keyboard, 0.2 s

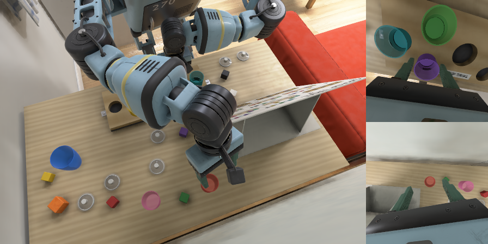R 80 504 99, 19 94 -28, -82 0 -58, 76. L -35 678 507, 0 100 1, -94 0 -33, 64. Base. Camera 732, -1 91 41, 100 1 0

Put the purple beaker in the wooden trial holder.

L> z5
